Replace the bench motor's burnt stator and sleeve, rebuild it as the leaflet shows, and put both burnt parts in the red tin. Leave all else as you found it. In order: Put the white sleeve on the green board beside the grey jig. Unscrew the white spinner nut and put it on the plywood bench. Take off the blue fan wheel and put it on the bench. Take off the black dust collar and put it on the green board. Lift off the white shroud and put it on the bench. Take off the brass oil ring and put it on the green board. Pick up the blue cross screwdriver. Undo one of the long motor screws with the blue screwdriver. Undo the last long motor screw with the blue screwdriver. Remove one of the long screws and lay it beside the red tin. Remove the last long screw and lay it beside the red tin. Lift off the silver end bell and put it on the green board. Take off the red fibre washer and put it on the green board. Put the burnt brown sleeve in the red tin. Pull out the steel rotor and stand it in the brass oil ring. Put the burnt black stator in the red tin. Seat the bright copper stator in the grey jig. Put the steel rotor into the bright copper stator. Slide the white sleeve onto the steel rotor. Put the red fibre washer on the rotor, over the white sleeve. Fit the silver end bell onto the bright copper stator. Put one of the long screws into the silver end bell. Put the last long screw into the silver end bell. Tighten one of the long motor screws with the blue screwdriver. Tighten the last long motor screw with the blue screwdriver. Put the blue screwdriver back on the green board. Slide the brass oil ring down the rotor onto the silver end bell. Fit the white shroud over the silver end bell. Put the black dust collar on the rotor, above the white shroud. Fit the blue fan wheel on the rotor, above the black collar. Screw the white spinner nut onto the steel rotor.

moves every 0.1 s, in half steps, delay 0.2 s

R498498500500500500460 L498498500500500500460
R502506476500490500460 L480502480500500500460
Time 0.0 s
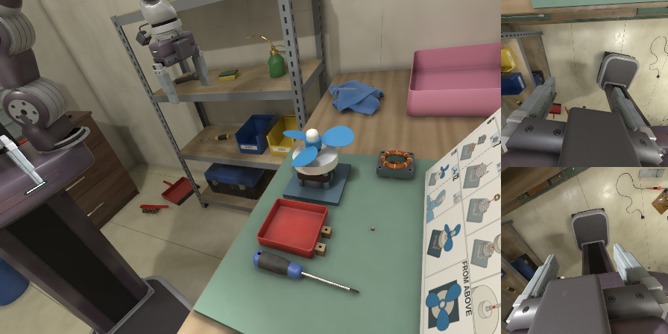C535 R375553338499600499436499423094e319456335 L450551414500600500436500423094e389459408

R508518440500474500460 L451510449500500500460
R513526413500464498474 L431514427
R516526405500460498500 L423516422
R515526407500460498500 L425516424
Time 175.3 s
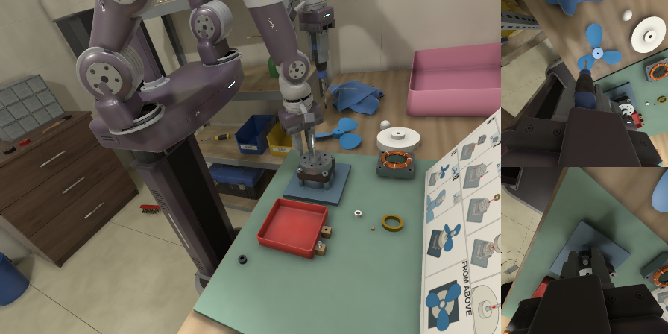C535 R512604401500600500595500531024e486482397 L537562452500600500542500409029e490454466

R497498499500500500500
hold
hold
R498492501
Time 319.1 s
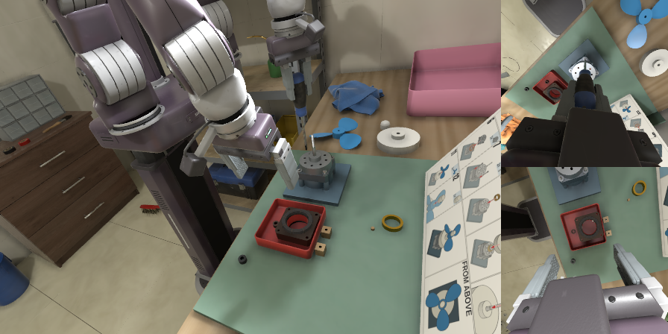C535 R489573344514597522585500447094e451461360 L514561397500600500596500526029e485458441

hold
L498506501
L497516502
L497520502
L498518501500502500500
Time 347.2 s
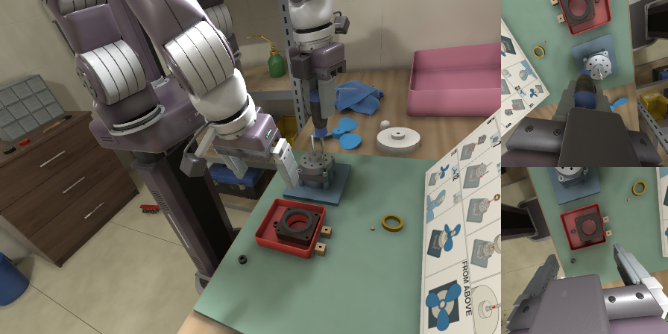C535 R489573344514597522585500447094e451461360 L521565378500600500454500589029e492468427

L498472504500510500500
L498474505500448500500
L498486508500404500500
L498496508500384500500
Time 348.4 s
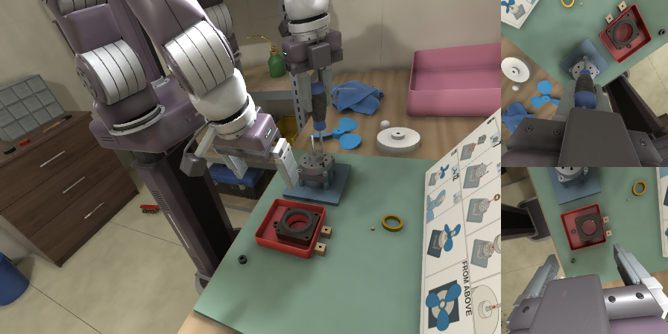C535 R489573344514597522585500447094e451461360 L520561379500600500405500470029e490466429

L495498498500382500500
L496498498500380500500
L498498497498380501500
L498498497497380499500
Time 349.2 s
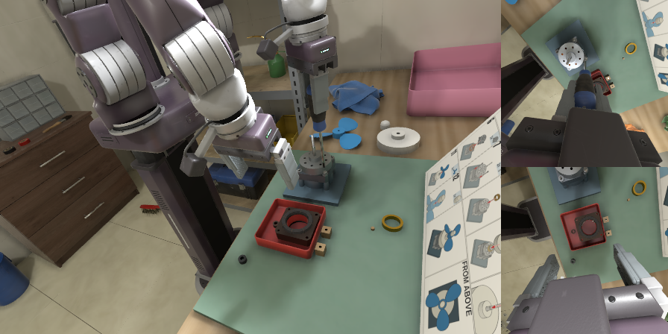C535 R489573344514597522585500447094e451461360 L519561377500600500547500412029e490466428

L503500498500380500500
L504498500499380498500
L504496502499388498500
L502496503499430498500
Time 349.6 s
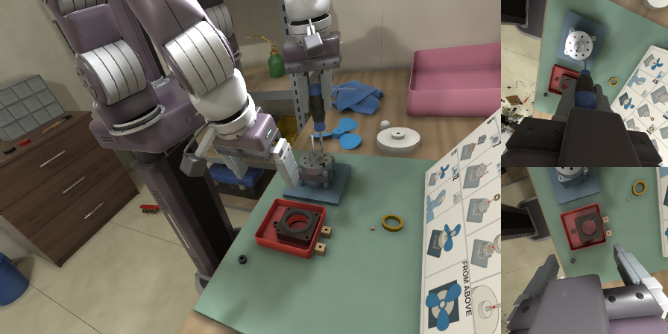C535 R489573344514597522585500447094e451461360 L520561376500600500600500492029e491467427

L499498503500472500500
hold
L499498503
L499500503
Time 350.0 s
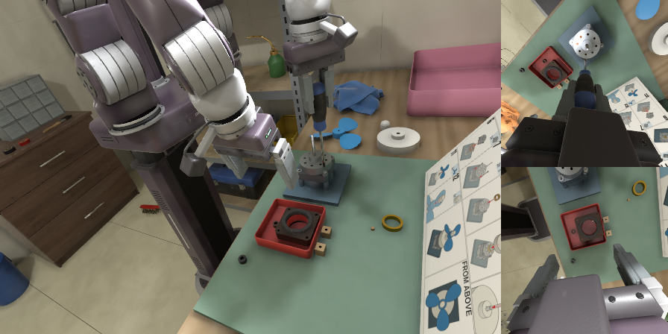C535 R489573344514597522585500447094e451461360 L520561376500600500597500523029e491467427

L499516503
L499530503500504500500
L498524504500522500500
L497508502500540500500
L498504504500532500500
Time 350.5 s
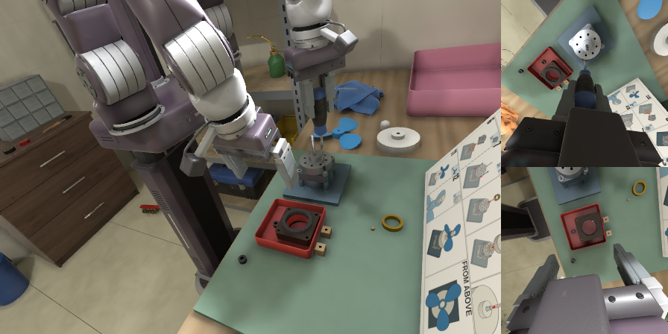C535 R489573344514597522585500447094e451461360 L520565376500600500598500522029e491468426

hold
hold
L498504504
L498504504500508500500
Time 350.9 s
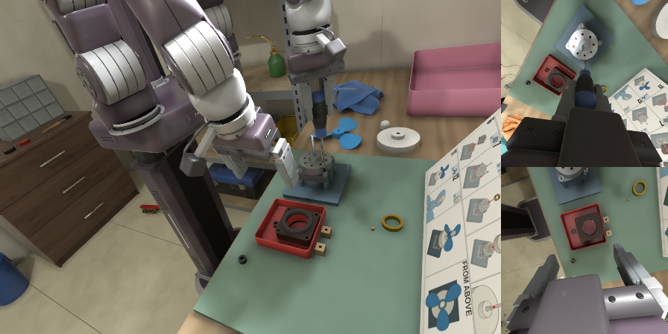C535 R489573344514597522585500447094e451461360 L520565376500600500600500503029e492469426

L496504505500548500500
L494504506500590500500
L492504507500612500500
L494504506500616500500
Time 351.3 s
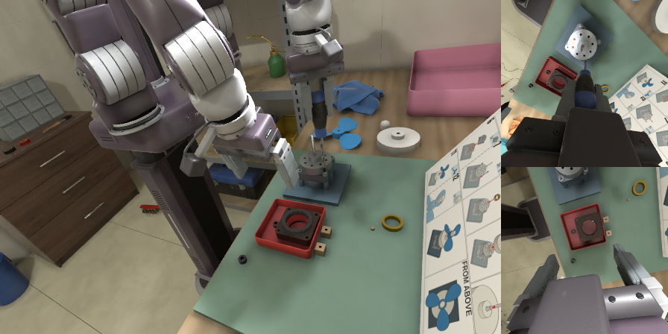C535 R489573344514597522585500447094e451461360 L520565376500600500599500489029e491469426

L495504507501618502500
L496504509499618503500
L496504509499618503500
L496504509500618500500
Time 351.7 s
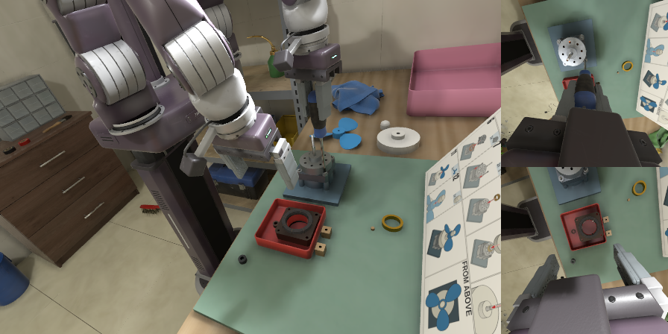C535 R489573344514597522585500447094e451461360 L519565377501600500551500414029e491468427

L498504508500616500500
L498504508501618502500
L499504507501618502500
L499504507503618501500
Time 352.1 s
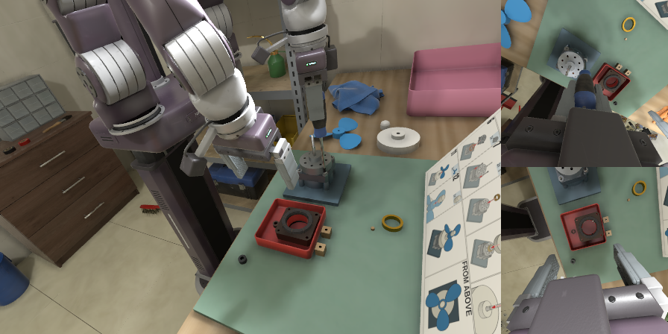C535 R489573344514597522585500447094e451461360 L519565378500600499469499405029e491467427

L501504506501618502500
L501504506501618502500
L501504506501618502500
L502504503502616499500
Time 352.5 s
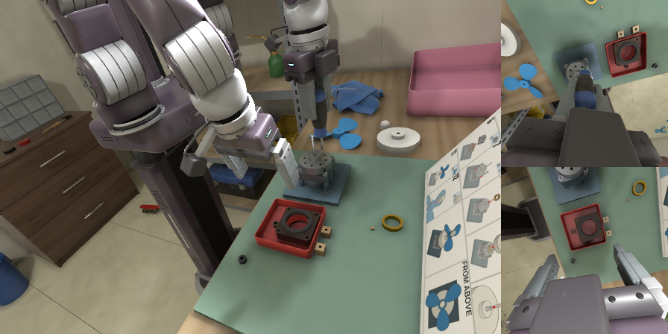C535 R489573344514597522585500447094e451461360 L520565378500600500412500452029e491467428

L502504503503616501500
L504504502503616501500
L501504502501618502500
L501504502500618500500
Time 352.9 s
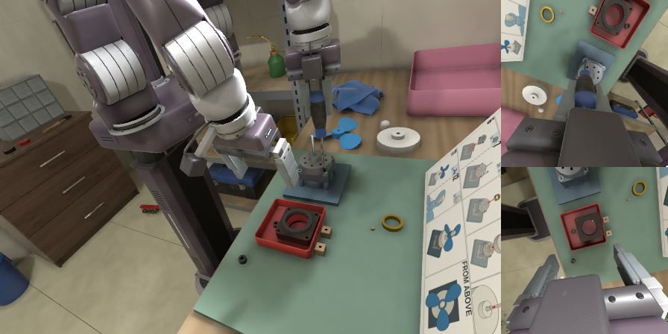C535 R489573344514597522585500447094e451461360 L521565378500600500406500534029e491468427

L500504500500618500500
L500502500500608500500
L498486501500564500500
L498472504500510500500
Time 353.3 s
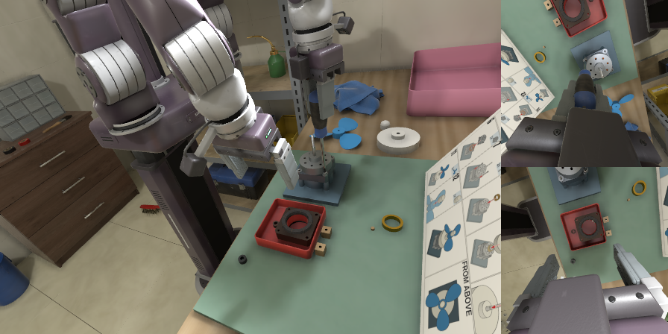C535 R489573344514597522585500447094e451461360 L521565377500600500464500593029e492468427

L498474505500448500500
L498486508500404500500
L498496508500384500500
L497498506500380500500
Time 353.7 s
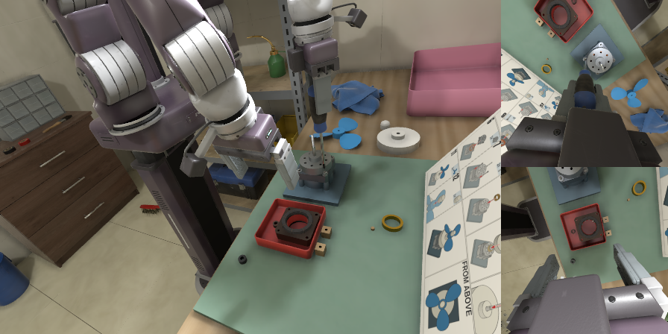C535 R489573344514597522585500447094e451461360 L521562377500600500475500597029e491467428

L496500505500380500500
L494498506500382500500
L494498506501380502500
L493498504501380502500
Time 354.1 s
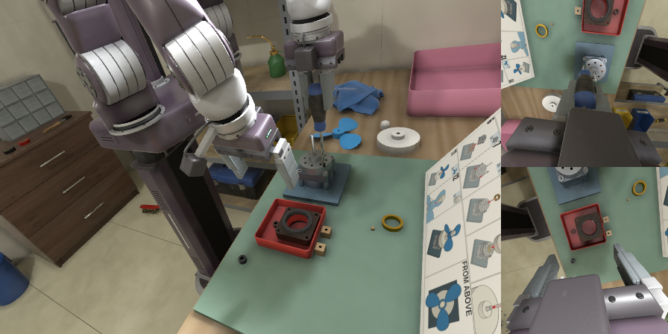C535 R489573344514597522585500447094e451461360 L521562378500600500410500544029e491466429

L494498501500380500500
L496498500500380500500
L496498500500380500500
L496498500500380500500
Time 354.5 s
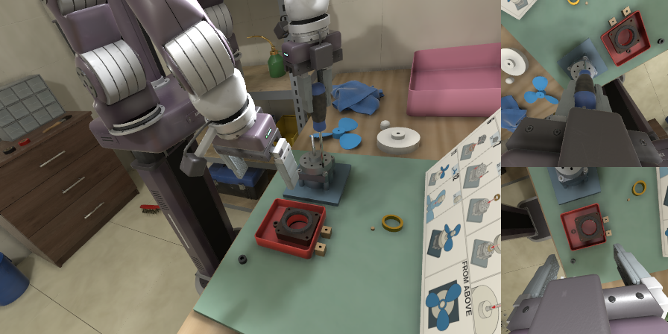C535 R489573344514597522585500447094e451461360 L520562378500600501408500460029e490466429

L496498498499380498500
L498498497499380498500
L499496498500380500500
L499496498498380501500
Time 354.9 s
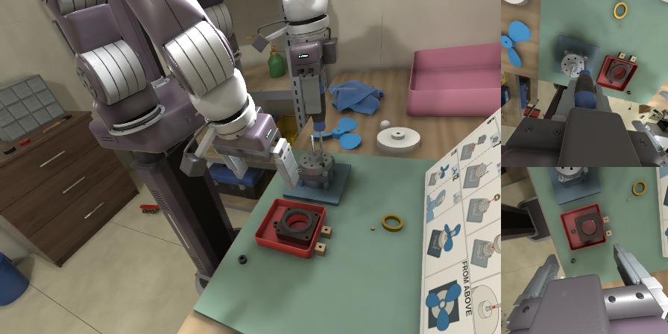C535 R489573344514597522585500447094e451461360 L519562378500600500473500404029e490466428

L499498498499380498500
L502498499499380498500
L503498501500380500500
L503498501500380500500
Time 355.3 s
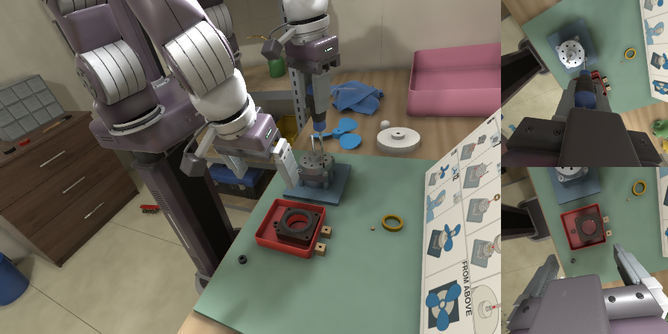C535 R489573344514597522585500447094e451461360 L519561377500600500556500417029e490466428

L503498501499380498500
L504498500499388498500
L503498501500428500500
hold
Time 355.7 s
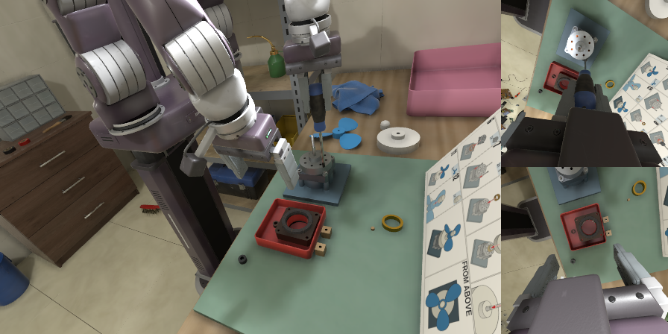C535 R489573344514597522585500447094e451461360 L520562376500600500600500491029e491467427

hold
L498498504500500500500
hold
hold
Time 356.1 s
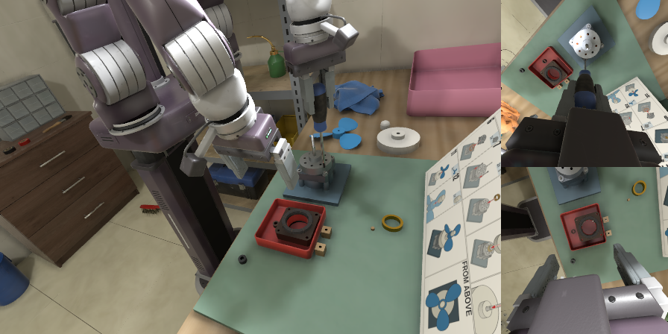C535 R489573344514597522585500447094e451461360 L520562376500600500597500523029e491467427

L500514504
L500530504500502500500
L499524503500522500500
L497508502499540498500
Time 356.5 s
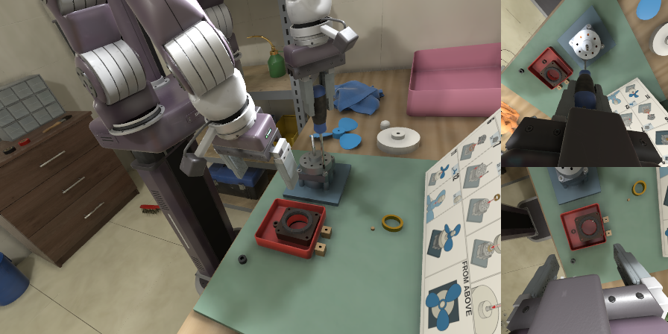C535 R489573344514597522585500447094e451461360 L520565376500600500597500522029e492468426

L498504504500532500500
L498504504500514500500
hold
hold
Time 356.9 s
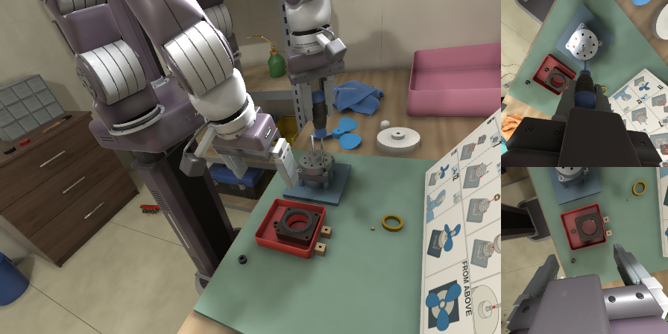C535 R489573344514597522585500447094e451461360 L520565376500600500600500503029e491469426

L498504504500550500500
L496504505500598500500
L494504506500620500500
L495504507500622500500
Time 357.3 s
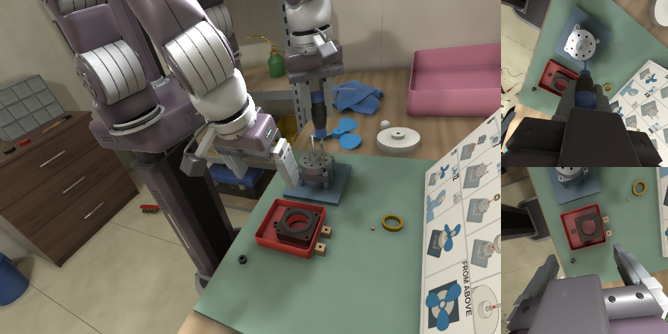C535 R489573344514597522585500447094e451461360 L520565376500600500598500479029e491469426

L495504507498624501500
L498504508500624500500
L498504508500624500500
L498504508501624502500
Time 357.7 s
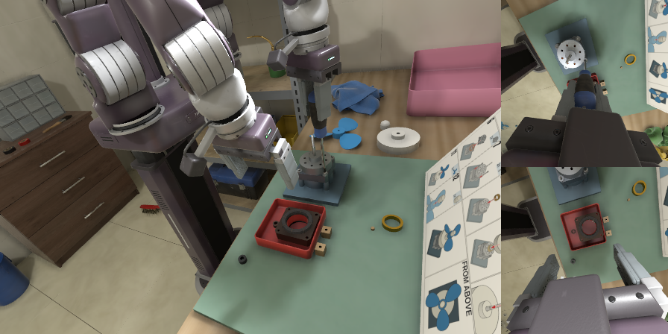C535 R489573344514597522585500447094e451461360 L519565377500600500546500411029e491468427

L499504507501624502500
L499504507501616502500
L499504507500574500500
L497504506500528500500
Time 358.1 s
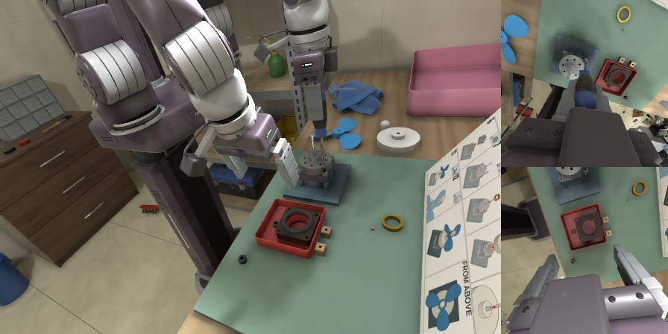C535 R489573344514597522585500447094e451461360 L519565378500600500459500409029e491468427

hold
hold
L500504504501530502500
L500504504501560502500
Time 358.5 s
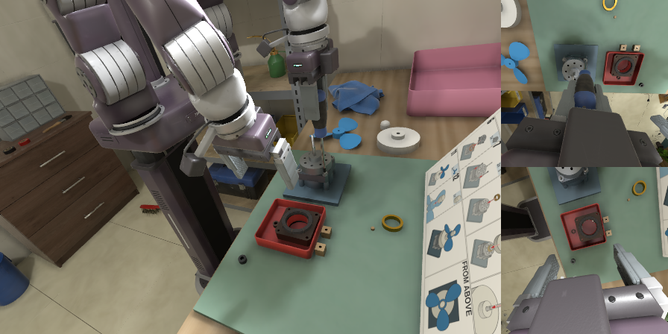C535 R489573344514597522585500447094e451461360 L519565378500600499441500419029e491467427

L498504505501572502500
L498504505502568499500
L498504505502546499500
hold
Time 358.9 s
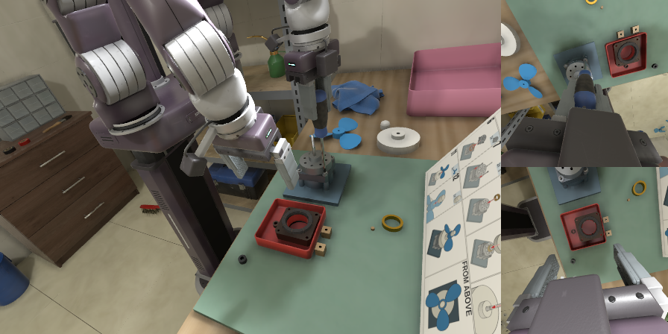C535 R489573344514597522585500447094e451461360 L520565378500600500412500452029e491467428

L498504505501506502500
hold
hold
R503492517510536506460 L498504504501494502500
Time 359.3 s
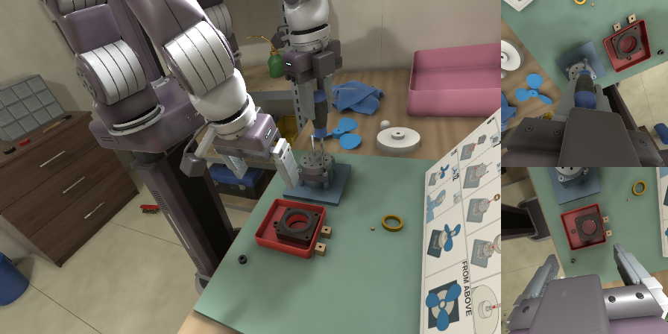C535 R489573344514597522585500447094e451461360 L520565378500600499409500459029e491467428

R507486533521570509460 L498500504503488501500
R511484540526586513461 L498484504501490502500
R511484540528586514500 L497464511497492502500
R509484541530584517500 L491450533472478511500
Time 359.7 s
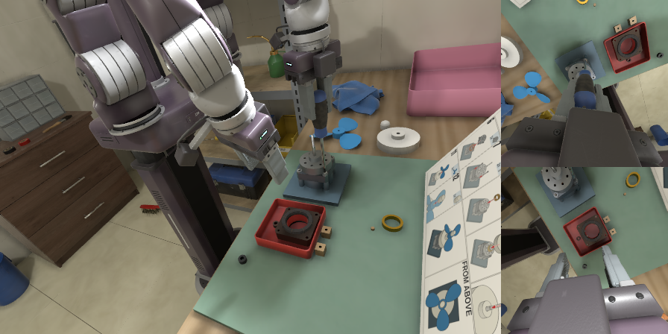C535 R490571348517595526563509423051e451460361 L520565378500600500411500455029e491467427

R509482541533584518500 L479452553447462523500
R509482541533582518500 L462474554438454533500
R511482540534580520500 L448498543438452540500
R511484535536578523500 L441518529441456545500
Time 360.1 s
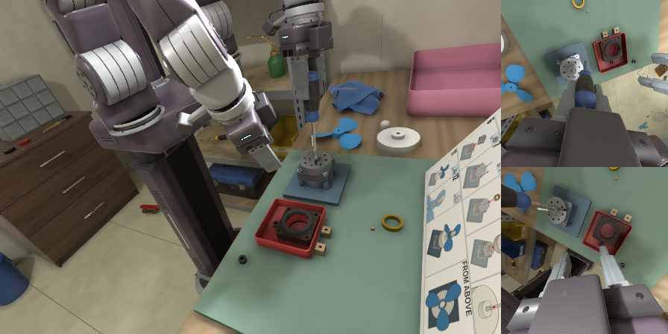C535 R492568356524591534504534406050e450458363 L517557385491596473422477442029e489459440

R511486535537578525500 L443526521445460545500e511534535
R509484536540578526500 L467518512464474530500e513526515
R509484536541578527500e497496502 L490506506e511510503
R510484538542576529500e500498504 L497500502497498502500
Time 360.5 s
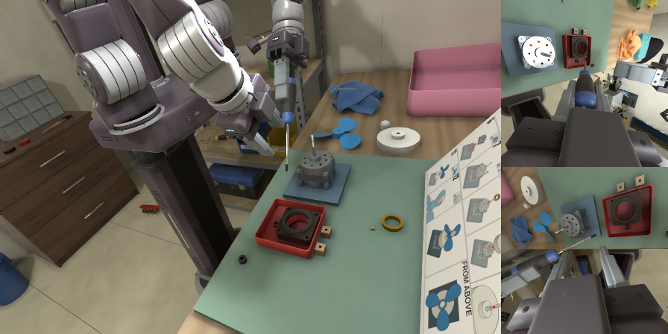C535 R495565363530586540448550431050e450457364 L505560390479572434455433441029e487461454

R510484538543574531500e504494502 L498498501e500500500
R507482537546572532500
R507482537546572533500
R509484536547570535500
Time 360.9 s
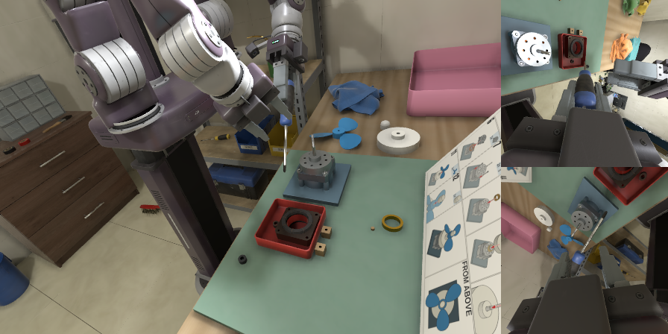C535 R497562371536580548412546487050e450455365 L505561391479569431457430443029e488462454

R509484536545564534500
R506488522528540521500
R500494509511514507500
hold
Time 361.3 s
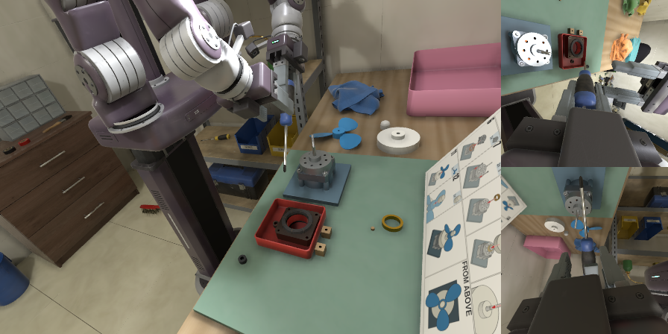C535 R499558378541574554411519542050e450454366 L505561391479570431457430442029e488462454

hold
hold
hold
R503510517497500499500
R509524532
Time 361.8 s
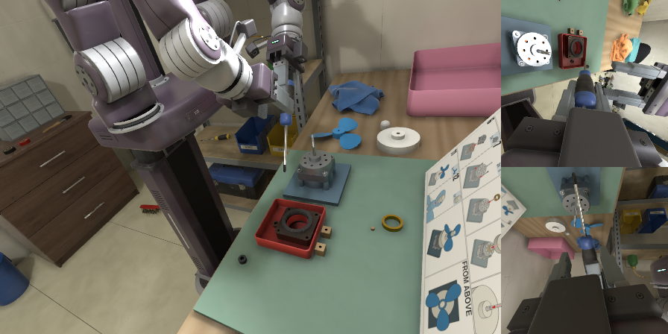C535 R499558378541573554412517544050e451454366 L505561391479570431457430442029e488462454

R514532538498500501500
R516534532498500501500
R514528524
R509518516
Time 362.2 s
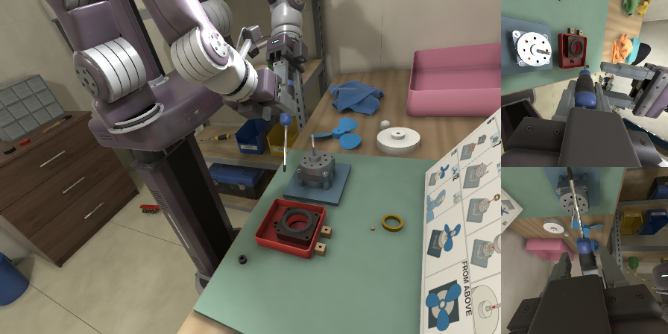C535 R502563384541574553412517544050e456458368 L505561391479570431457430442029e488462454

R504508507
R500504504
hold
hold
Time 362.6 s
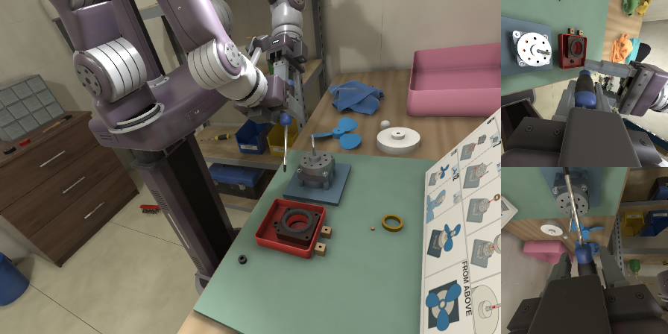C535 R504567387541574553412517544050e459460368 L505561391479570431457430442029e488462454

hold
R498498501500500500460
R498498501500500500460
R498498501500500500468
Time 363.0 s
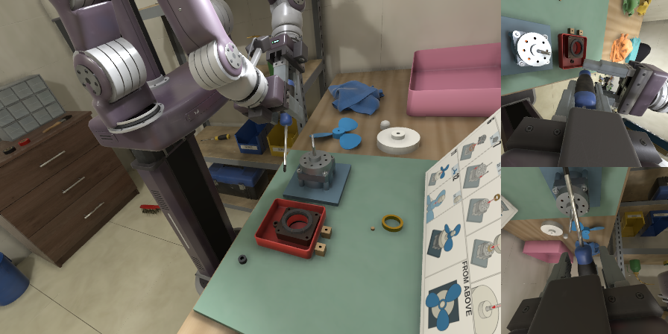C535 R504567387541574553412517544032e459460368 L505561391479570431457430442029e488462454

hold
hold
hold
L497498502500500500523
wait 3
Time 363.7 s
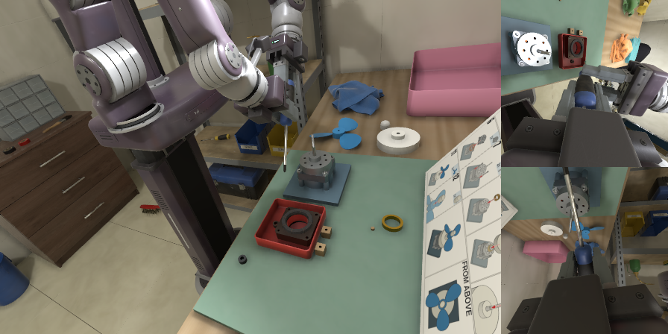C535 R504567387541574553412517544029e459460368 L505561391479570431457430442041e488462454

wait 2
L502488512
L510466534
R497498502 L514450549
L513446555
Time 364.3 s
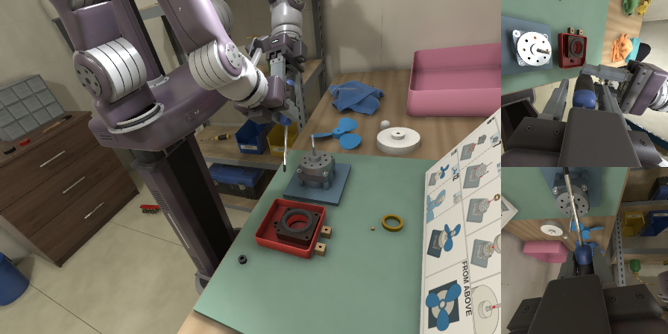C535 R504567387541574553412517544029e459460368 L505560391479570431457430442052e488461455

R493510483489490497500 L527472547506500499497
R487532448470470492500 L554522531517500497497
R484550419457456490500 L577558518525500495500
R484556410454450492500 L587572515528498493500
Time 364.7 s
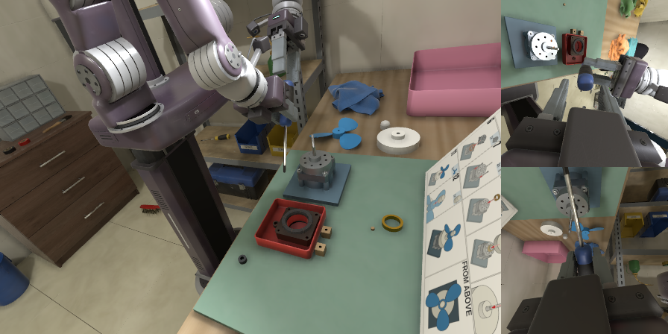C535 R504568386540575552411519541029e459460367 L509551402480570432457431442049e484456462

R482556411453448494500 L587572520527498491500
R479552413454446496500 L584570522527498491500
R477552414456444500500 L583568522527496491500
R479552413459444500500 L583568522527496491500
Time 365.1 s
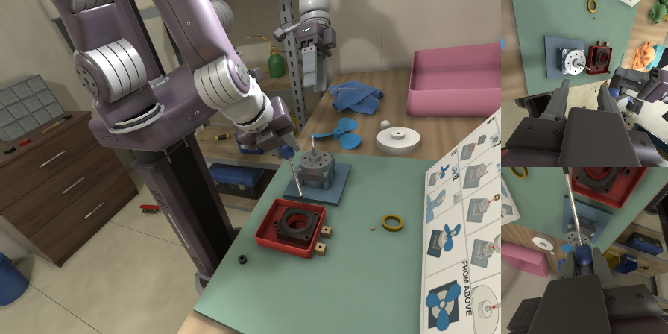C535 R500579368530587540405532500029e461465361 L526565406482582446455444430049e499462456

R479552411461442504500 L585568521527496491500
R479552411463440507500 L585568521527496491500
R480552412465438508500 L585568521528496489500
R480550412466438510500 L586568522528498489500
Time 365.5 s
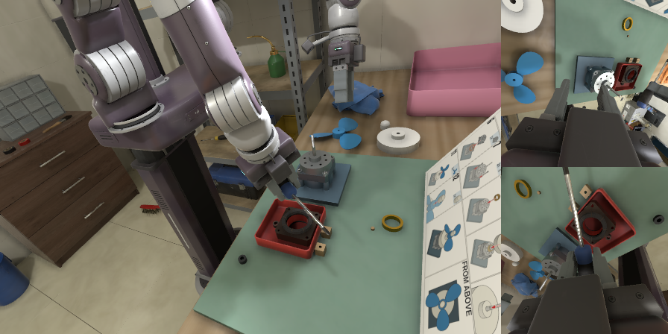C535 R496591350517596523415526454029e465471354 L544579410487592462454461420049e512471450

R483556420470444512500 L586568522526498490500
R484568435476456511500 L586568522526496490500
R490572458484470509500 L586568522528496489500
R495566482 L585566521528498489500
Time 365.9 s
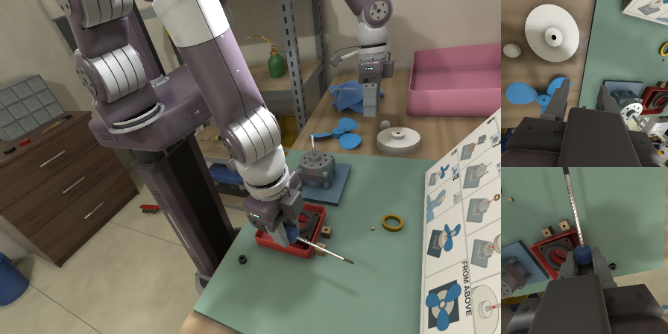C535 R492602332504600506443507418029e470480346 L562593414493598481454479414049e524485445

R496554498 L565550518522498490500
R497542502 L532526512
R497524502499500498500 L507506505
R497508502
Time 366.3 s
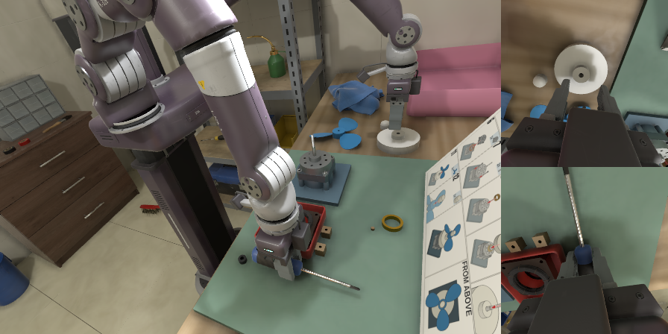C535 R491616326499600500454500411029e475493341 L579607418498600499455498411049e532502441

hold
hold
hold
hold
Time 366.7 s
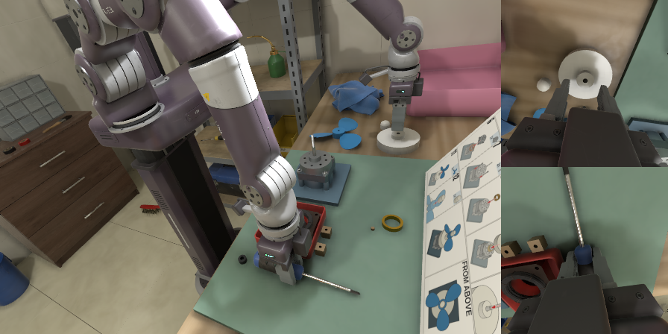C535 R491619326500600500454500411029e475495341 L580608419500600500455500411049e533504441

L497498499
L498496497
hold
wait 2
R497506502500500500510
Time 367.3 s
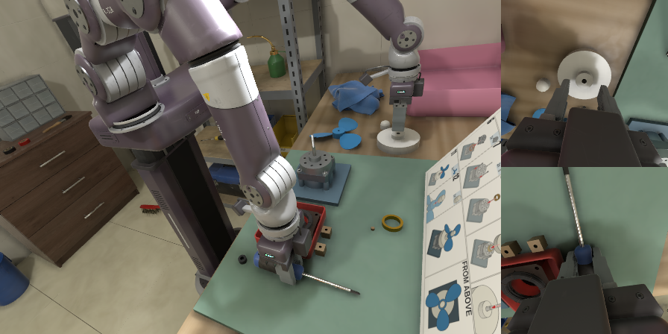C535 R491619326500600500454500411029e475495341 L580608418500600500455500411049e532504441

L498498501
hold
hold
R499484503
